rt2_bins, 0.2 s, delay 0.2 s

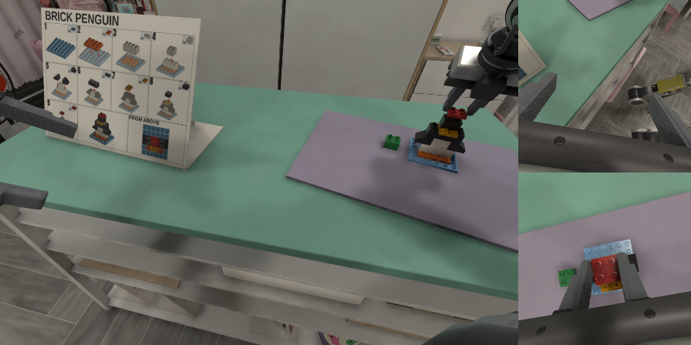R 367 -582 131, 31 -38 -87, -77 -64 0, 31. L 413 100 181, -8 -78 -62, -99 16 -7, 110. Base. Camera 117 -33 354, 68 -30 -67, -40 -92 0

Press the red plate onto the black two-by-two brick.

0 127 128 121 128 129 129 254 128 128 128 128 128 128 0 128 128 128
